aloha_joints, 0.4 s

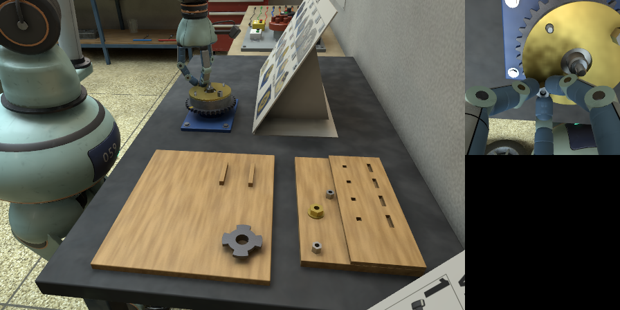R joints -29 8 137 -7 29 150, 267 154 944, -1 0 -100, -43 -90 1, 9, tips 0 -12 146, 12 5 147, -9 7 146. Torso joints 282. Base. Camera 443 -610 1246, -11 82 -57, 99 11 -3
[-0.501, 0.142, 2.383, -0.122, 0.514, 2.621, 0.06, 0.000, -0.012, 0.146, 0.012, 0.005, 0.147, -0.009, 0.007, 0.146, 0.282, 0.000, 0.000, 0.000]

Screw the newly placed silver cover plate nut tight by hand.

[-0.500, 0.135, 2.382, -0.119, 0.523, 2.621, 0.12, 0.000, -0.016, 0.146, 0.015, 0.007, 0.147, -0.013, 0.008, 0.146, 0.282, 0.000, 0.000, 0.000]
